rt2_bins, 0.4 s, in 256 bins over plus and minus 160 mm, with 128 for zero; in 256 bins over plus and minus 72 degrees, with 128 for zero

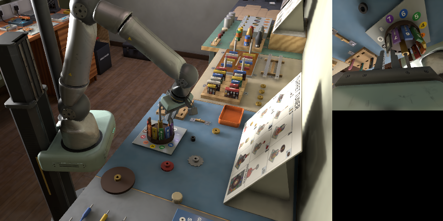R 401 -1 82, -23 29 -93, -78 -62 0, 15. Base. Camera 433 -862 703, -5 82 -57, 100 5 -1

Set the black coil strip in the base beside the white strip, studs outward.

0 128 138 154 128 128 153 220 128 128 128
